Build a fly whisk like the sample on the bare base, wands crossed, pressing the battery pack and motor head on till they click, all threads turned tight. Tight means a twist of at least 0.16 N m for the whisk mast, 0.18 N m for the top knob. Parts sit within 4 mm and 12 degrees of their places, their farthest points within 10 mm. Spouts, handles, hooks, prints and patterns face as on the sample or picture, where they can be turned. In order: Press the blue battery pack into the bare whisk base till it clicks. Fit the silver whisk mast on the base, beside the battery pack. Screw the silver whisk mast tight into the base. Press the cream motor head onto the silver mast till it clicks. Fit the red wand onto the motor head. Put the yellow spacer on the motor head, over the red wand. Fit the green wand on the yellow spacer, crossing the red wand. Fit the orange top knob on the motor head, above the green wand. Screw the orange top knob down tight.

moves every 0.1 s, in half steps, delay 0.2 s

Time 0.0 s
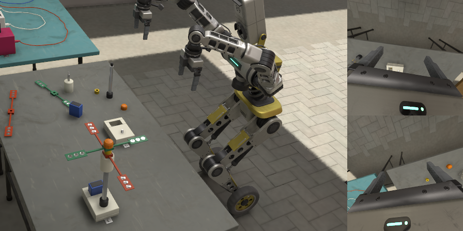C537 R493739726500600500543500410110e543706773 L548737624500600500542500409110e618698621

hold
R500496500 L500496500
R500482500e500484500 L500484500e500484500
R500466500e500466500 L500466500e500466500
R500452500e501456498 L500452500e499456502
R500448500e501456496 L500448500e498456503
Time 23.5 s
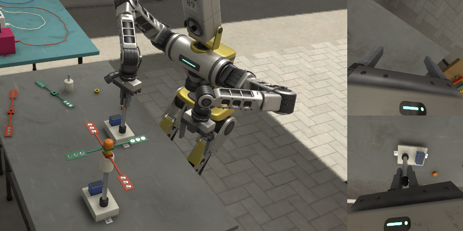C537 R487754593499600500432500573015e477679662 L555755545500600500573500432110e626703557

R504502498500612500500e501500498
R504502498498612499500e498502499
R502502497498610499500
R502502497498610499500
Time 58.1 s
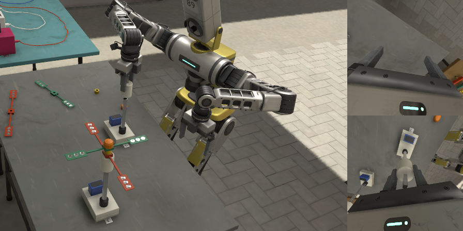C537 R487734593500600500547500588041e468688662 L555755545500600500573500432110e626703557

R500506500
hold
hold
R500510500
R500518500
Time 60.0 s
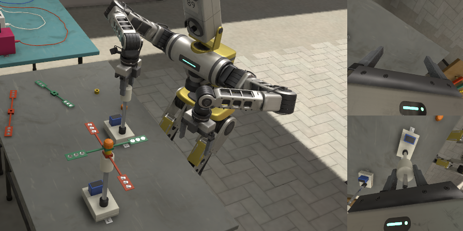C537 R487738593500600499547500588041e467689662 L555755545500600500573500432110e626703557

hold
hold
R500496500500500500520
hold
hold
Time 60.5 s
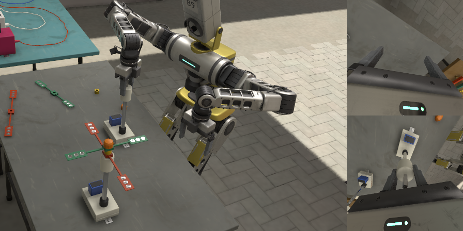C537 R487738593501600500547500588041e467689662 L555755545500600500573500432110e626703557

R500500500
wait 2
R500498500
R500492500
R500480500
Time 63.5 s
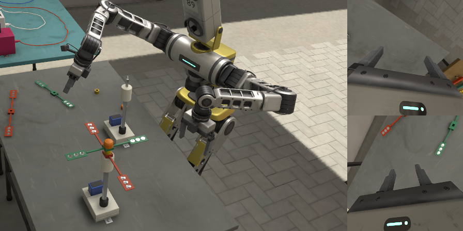C537 R425753605461591491509513599053e452700682 L555755545500600500573500432110e626703557

R422550513503488517500
R422550516503490517500
R422550516503490517500
R422550516503488517500
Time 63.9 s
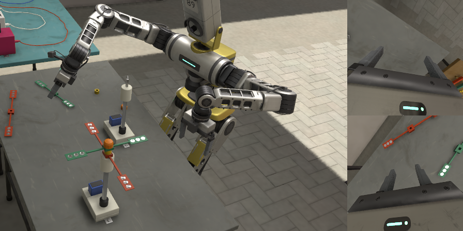C537 R410762608452587489500512599053e450705684 L555755545500600500573500432110e626703557

R424550514503488517500
R424548514504490518500e496528495
R424548514504490518500e496530488
R425548513504490518500e497540490
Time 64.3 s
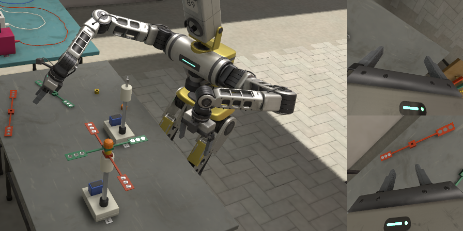C537 R393773611443581487490509599053e448712684 L555755545500600500573500432110e626703557

R426548514506490516500e495554489
R434542514504492515500
R443534511504494512500
R458524507501494508500
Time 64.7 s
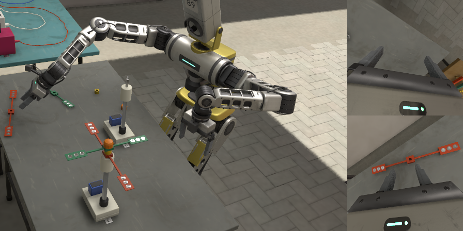C537 R377784614434574486482503598053e447721682 L555755545500600500573500432110e626703557

R475516504501496506500
R488508504
R494502501
hold
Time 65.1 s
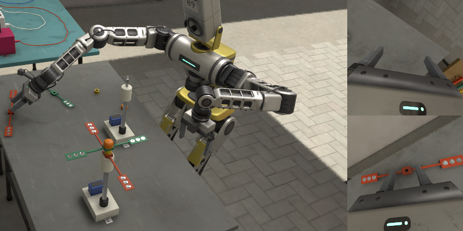C537 R368789616430570484478500598053e447727679 L555755545500600500573500432110e626703557

hold
hold
R500508500
R500516500
R501526498
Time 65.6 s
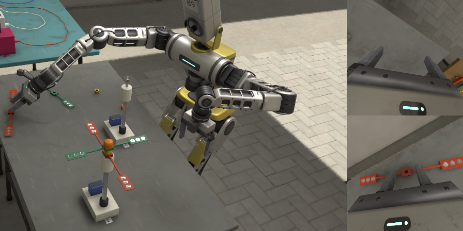C537 R367790616430569484478500598053e447728679 L555755545500600500573500432110e626703557

R501526498
R500520500
R500512500500500500471
R500506500
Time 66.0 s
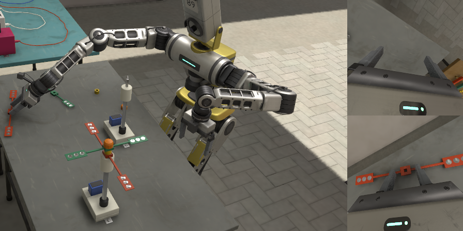C537 R367794616430569484478500598053e448730677 L555755545500600500573500432110e626703557

hold
hold
hold
R500498500
R503492500
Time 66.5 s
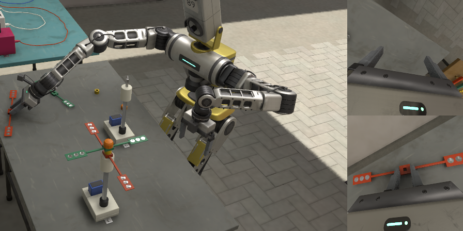C537 R367796616430569484478500598028e448731677 L555755545500600500573500432110e626703557

R508474499
R518456498500498500500
R536440494500496500500
R551428490501496498500
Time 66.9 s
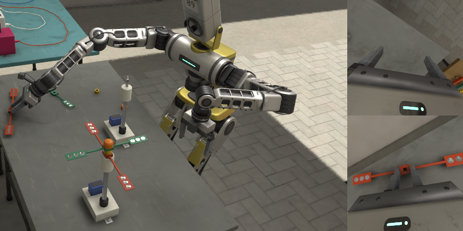C537 R368792616430569484478500598028e448730678 L555755545500600500573500432110e626703557

R568418487501494498500e499436536
R579416485500492497500
R585416484500492497500
R586416483501492498500
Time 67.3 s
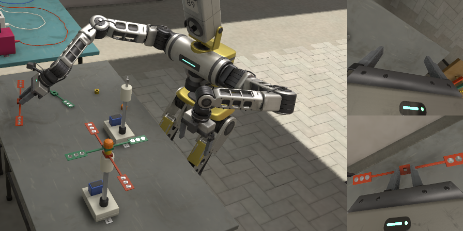C537 R381777613431570481474500596028e446718686 L555755545500600500573500432110e626703557

R587416481500492500500
R589418482500492500500
R590422483501492498500e514454508
R594426481501492498500e517452500
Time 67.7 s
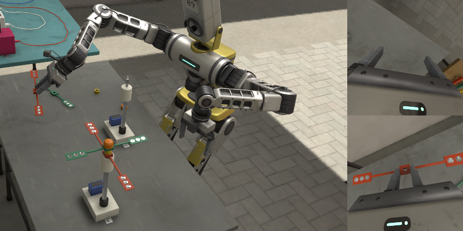C537 R399759610432570477468500595028e448708692 L555755545500600500573500432110e626703557

R600432480501492498500
R603438480500492500500
R604442478500492500500
R607444478500492500500
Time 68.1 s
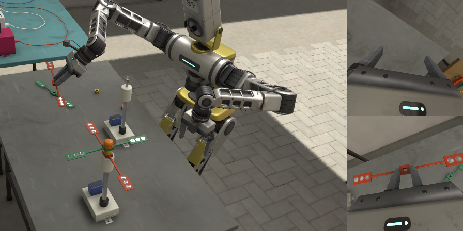C537 R419744607434570473462500593028e451699693 L555755545500600500573500432110e626703557

R606444479501492498500e529456474
R606446479501492498500e532454472
R606444479500492500500e535456468
R606444479500492500500e537458465
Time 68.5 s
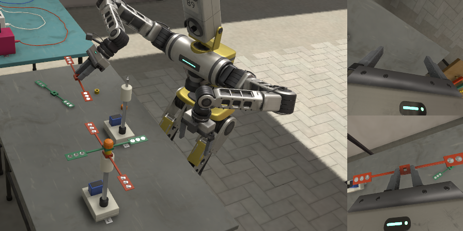C537 R442731602436570469457500590028e456690689 L555755545500600500573500432110e626703557

R606444479500492500500e541458463
R606446479500492500500e547458462
R603450480500492500500
R597454481500492500500
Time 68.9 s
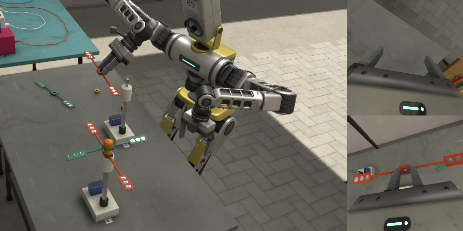C537 R465720598437570466452500588028e464681681 L555755545500600500573500432110e626703557

R582468485497494500500
R563486488497496500500
R540506492500496500500
R521518495
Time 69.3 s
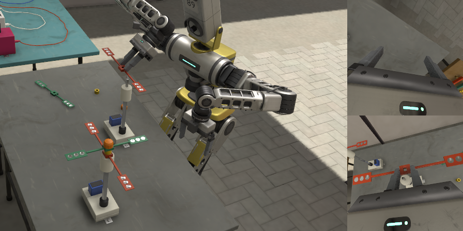C537 R484711594439569462448500585028e474674674 L555755545500600500573500432110e626703557

R507522497
R500516500
R500510500
hold
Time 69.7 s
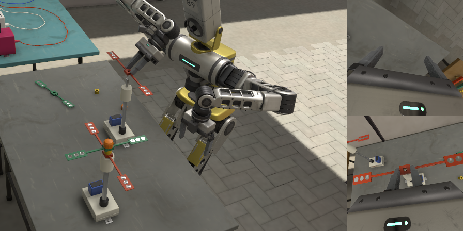C537 R488715594440570462446500584028e476674671 L555755545500600500573500432110e626703557

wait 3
R498502499
R498504499
R497508500
R497512500
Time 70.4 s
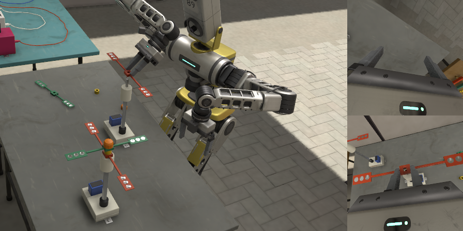C537 R488716594440570462446500584028e476674671 L555755545500600500573500432110e626703557

R498518499
R500524500
R502532501
R500536500
